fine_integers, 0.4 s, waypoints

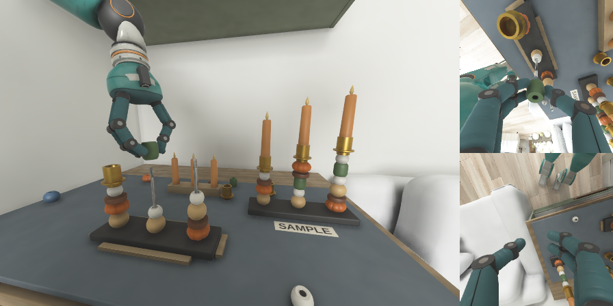R 391 -70 294, 1 -1 -100, -36 93 -1, 34, tips 0 -26 146, 12 25 147, -12 25 147. L 261 375 205, 3 -26 -96, 99 13 -1, 20, tips 0 19 145, 12 -18 146, -12 -18 146. Base. Head 46 11. Camera 170 67 249, 68 70 -19, 72 -70 0
39103,-6998,29425,-5789,30815,-134,3412,0,-2617,14585,1152,2497,14676,-1151,2513,14650,26074,37488,20491,19337,22045,-2678,1995,0,1922,14497,1151,-1750,14578,-1151,-1814,14650,0,0,0,8002,1931

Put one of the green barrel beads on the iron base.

39125,-6967,29421,-5789,30817,-136,3393,0,-2558,14540,1151,2486,14682,-1152,2526,14646,26086,37799,16540,19344,22046,-2685,495,0,743,14012,1152,-1064,14385,-1151,-632,14251,1,6,-3,8000,1932
